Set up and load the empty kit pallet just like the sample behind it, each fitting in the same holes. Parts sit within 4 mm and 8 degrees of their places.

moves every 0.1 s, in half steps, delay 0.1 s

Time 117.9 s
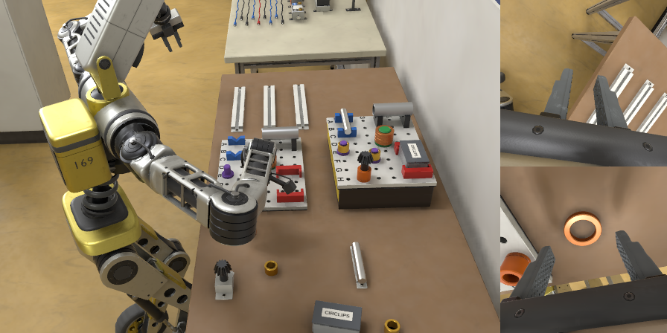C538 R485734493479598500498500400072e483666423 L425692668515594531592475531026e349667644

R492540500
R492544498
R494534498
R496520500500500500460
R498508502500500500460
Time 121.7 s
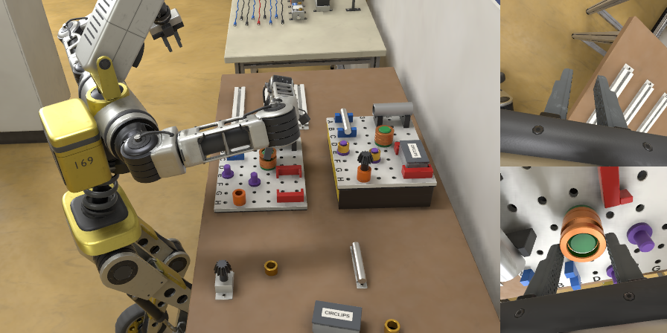C538 R499730559479598500498500400050e507659489 L425692668515594531592475531026e350667644

R500514500
hold
hold
hold
R500504500500500500511
hold
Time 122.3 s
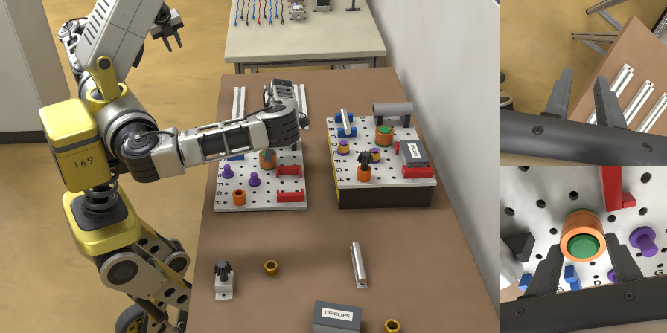C538 R499732559479598500498500400050e507661489 L425692668515594531592475531026e350667644

hold
hold
R500490498e498486500
R500476500
R505462490
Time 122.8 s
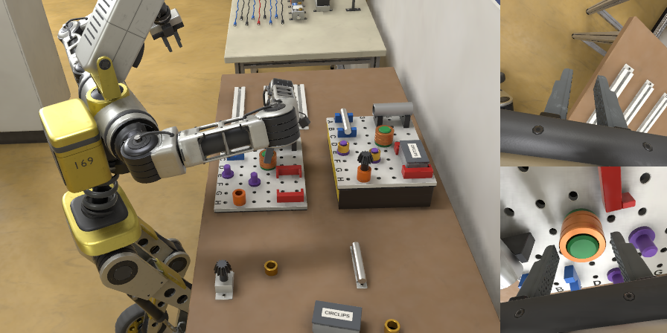C538 R499731559479598500498500400061e507660489 L425692668515594531592475531026e350668644

R514456467500500498500
R529460434500500496500
R541470402500500492500
R550482381499500490490
R551488373499500490500
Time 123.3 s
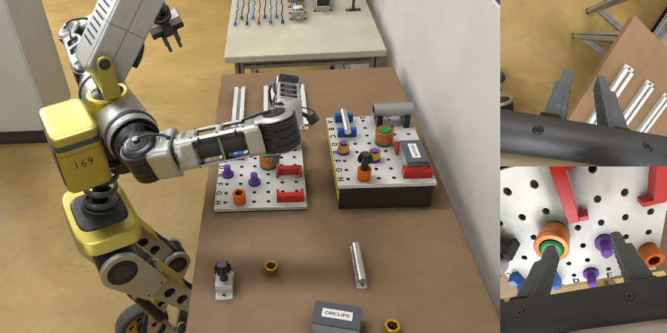C538 R506721543484599500498500400061e506654475 L425692668515594531592475531026e350668644

R553494373499500490500
R553498373499500490500
R553502373497500490500e459512400
R553504371497500488500e453516408
R555504373499500488500e447522413
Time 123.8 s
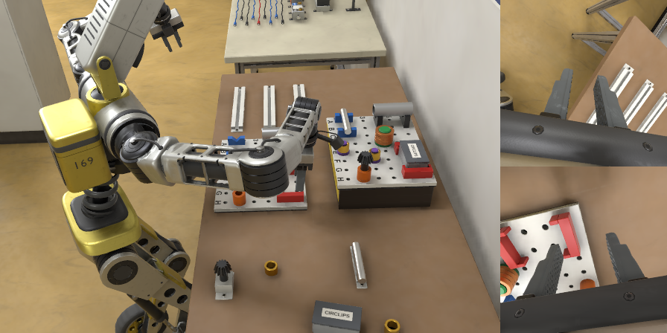C538 R519720512492600501498500400051e498656445 L425692668515594531592475531026e350667644

R553506373499500490500e446526423
R553508373497500490500
R553510373497500488500
R555510373497500488500
R555512371499500488500
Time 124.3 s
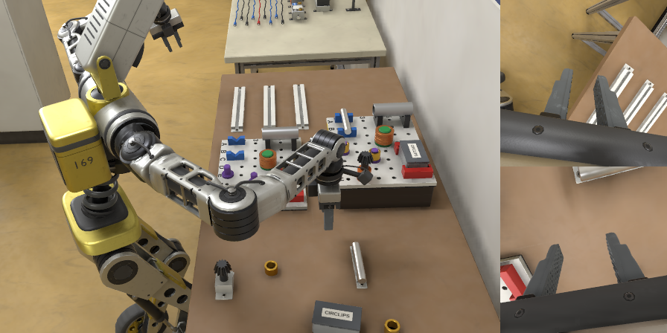C538 R535722474503600500498500400051e484664424 L425692668515594531592475531026e349667644

R553514373499500488500
R553514373499500490500
R555516375497500490500
R553520375497500488500
R554522377499500488500
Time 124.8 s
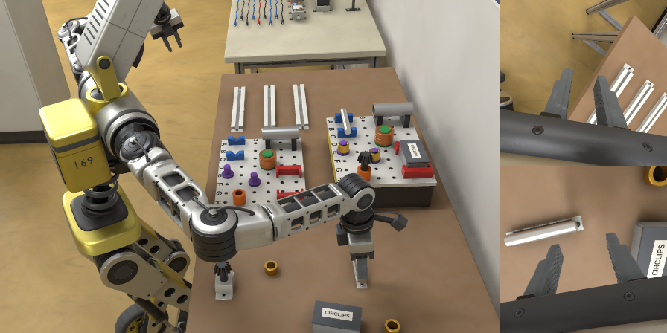C538 R550726440512599500498500400051e475669417 L425692668515594531592475531026e349667644

R552528381499500488500
R543528406499500490500
R529526438498500492500
R516520469
R509510489
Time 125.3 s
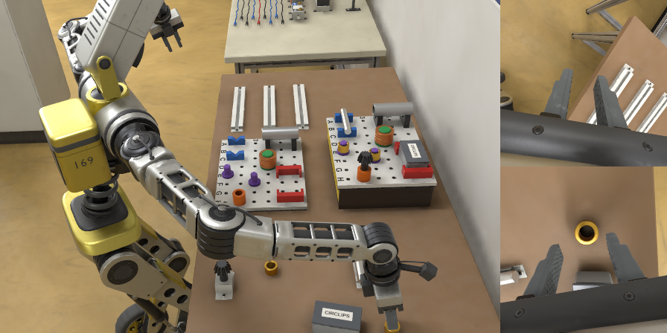C538 R560733415520598499498500400051e477669419 L425692668515594531592475531026e349667644

hold
hold
hold
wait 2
R498500502
hold
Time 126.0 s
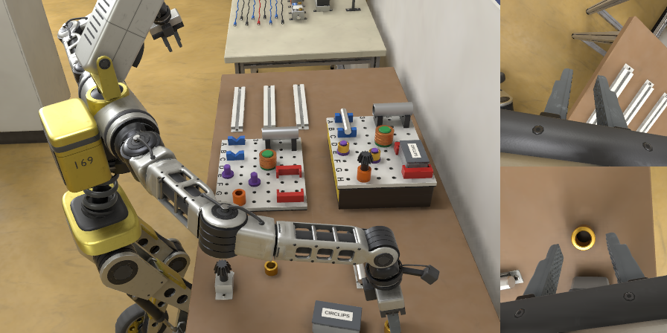C538 R561734415521598499498500400051e478669419 L425692668515594531592475531026e349667644

hold
hold
R502512502
R502528502
R504540500
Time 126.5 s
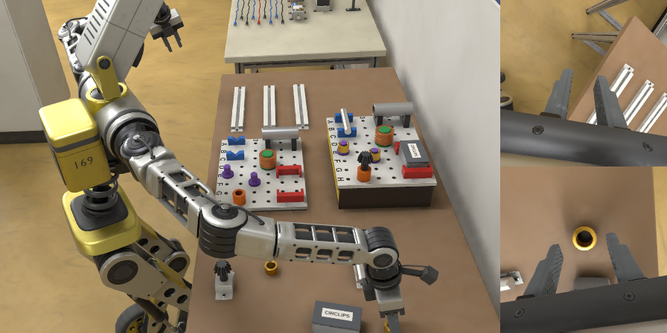C538 R561736415521598499498500400051e478669419 L425692668515594531592475531026e349667644

R508544500
R508534502
R504520500500502500460
R502508500502502500460
R500502500500500500461
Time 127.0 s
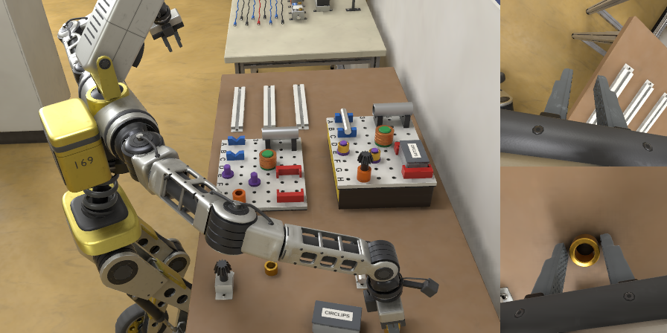C538 R562744415521598499497500400031e482670422 L425692668515594531592475531026e349667644

R500502500
R500498500500500500500
R498484502
R495466510
R480448537
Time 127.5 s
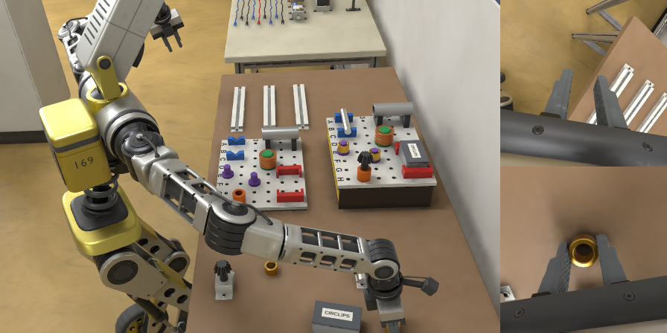C538 R562742415521598499497500400030e481670422 L425692668515594531592475531026e349667644

R463440566
R449448591
R440462605
R434472614
R432480618
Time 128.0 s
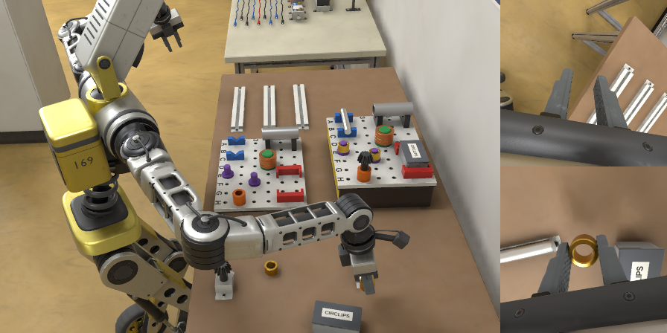C538 R550729437521598499497499400030e471670414 L425692668515594531592475531026e349667644

R432486618
R432490618
R432492620
R432496620
R430498620
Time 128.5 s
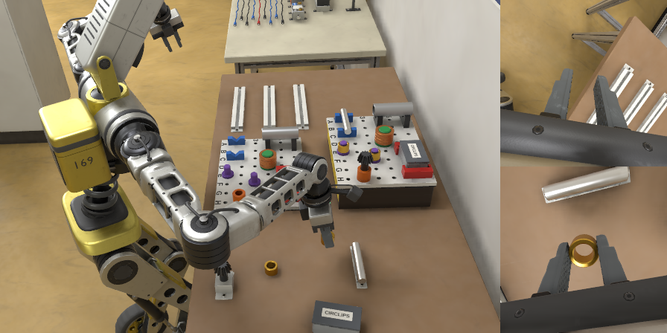C538 R532726468521598499497499400030e471670414 L425692668515594531592475531026e350667644

R430500620e558482541 Le500500500
R432500618e567474552
R434500618e576472570
R430504618e579472584
R432504618
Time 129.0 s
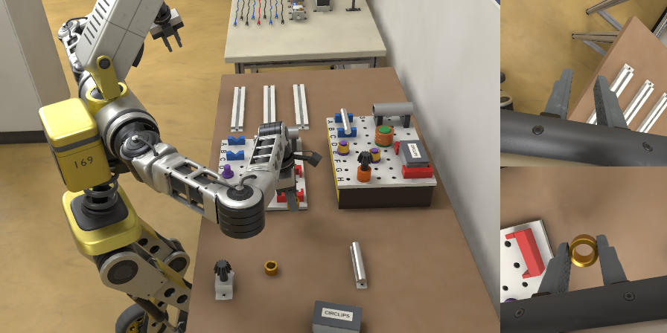C538 R513726499521598499497499400030e487665427 L425692668515594531592475531026e349667644

R432504618
R432506618
R436508614e549484638
R441508603
R454506579
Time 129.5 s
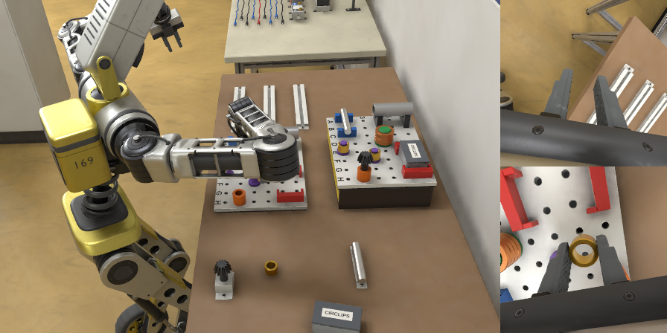C538 R496727530521598499497499400030e505660460 L425692668515594531592475531026e350667644

R471506550
R487504523
hold
hold
R500500500
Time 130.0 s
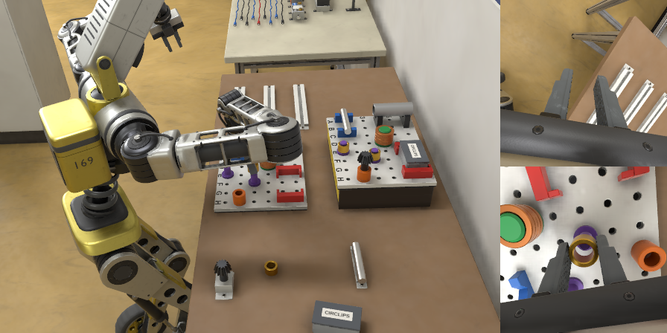C538 R490728539521598499497500400030e507660475 L425692668515594531592475531026e350667644

R500502500
R502510500
R502518500
R500524500
R500528500
R500528500
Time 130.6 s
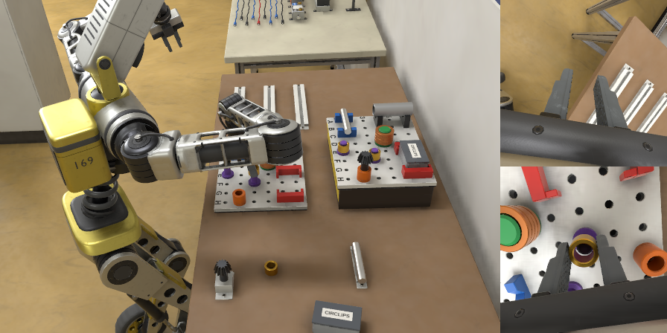C538 R490732539521598499497500400030e508662476 L425692668515594531592475531026e350667644

R500526500
R500520500
R500514500
hold
R500502500
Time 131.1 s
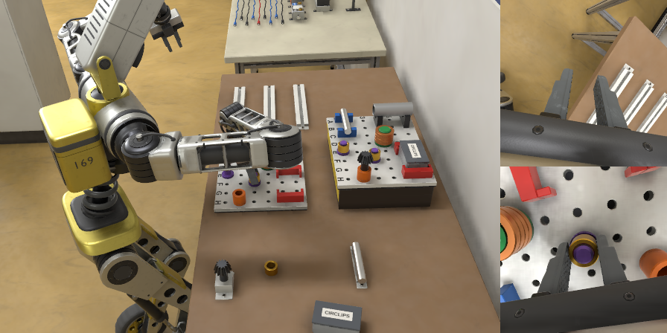C538 R490738539521598499497500400030e508665476 L425692668515594531592475531026e350667644

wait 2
R500502500500500500511
hold
R500502500
hold
R500492500
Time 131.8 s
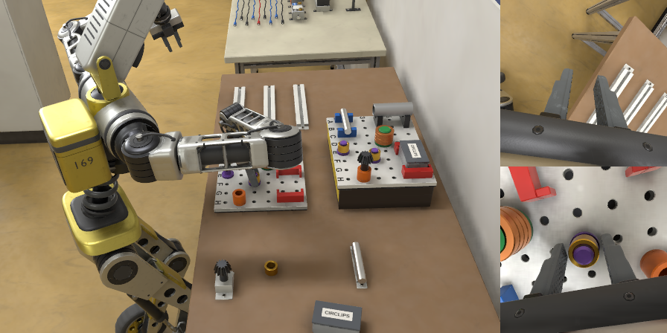C538 R490738539521598499497500400041e508665477 L425692668515594531592475531026e350667644

R500478500
R500456500
R500434500e496462492
R506432494500498500500e495458478
R515448483500498502500
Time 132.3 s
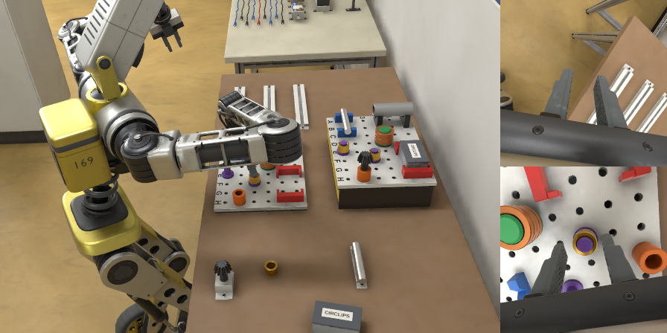C538 R490727539521598500498500400041e507661475 L425692668515594531592475531026e350667644

R532470462500496504510
R551488435500492506500
R557500413500490508500
R553508401498490508500
R542514394498490508500
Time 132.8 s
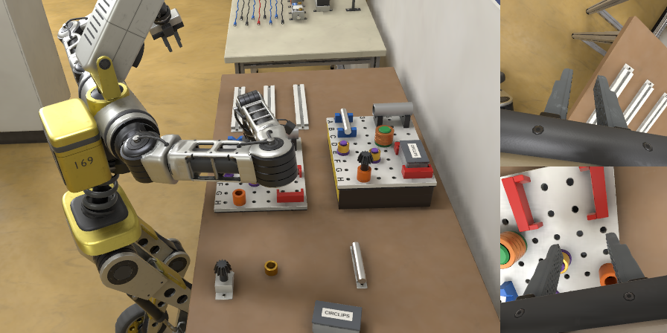C538 R502722524516599501504501400051e503659455 L425692668515594531592475531026e349667644

R532518390498490508500
R520518387498488508500
R508520383498488508500
R496522380498490508500
R485524375496490508500
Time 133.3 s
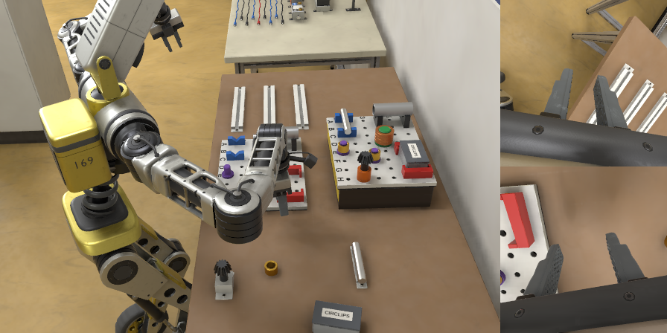C538 R508727493508600502514501401051e486667426 L425692668515594531592475531026e349667644

R473524375496488508500
R466524380498490508500e379528442
R466522398498492506500e394526460
R474518429498494504500e425520478
R484510461
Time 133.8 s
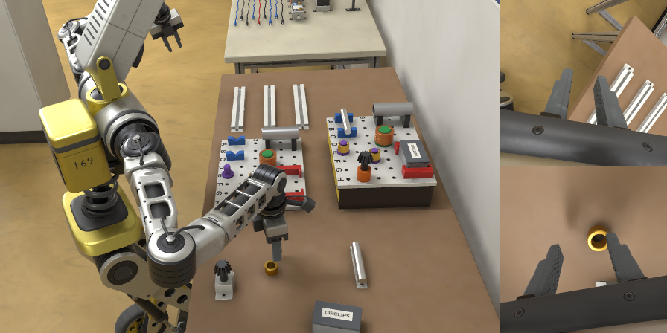C538 R500733463501600501522501403051e455674408 L424692668515594531592475531026e350668644

R493504486498498502500
hold
hold
hold
R500512500
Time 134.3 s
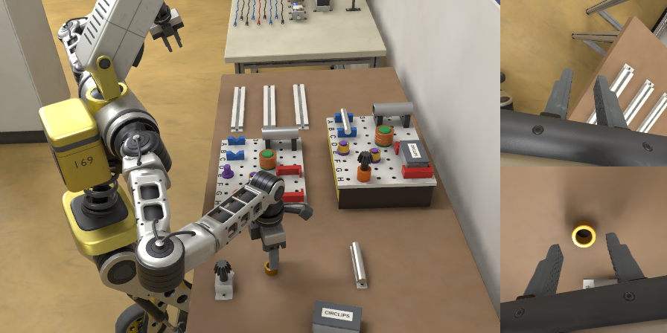C538 R499734460500600500524500403051e450675407 L425692668515594531592475531026e349667644

R500528500
R500540500
R500544500
R500534500
R500520500500502498460
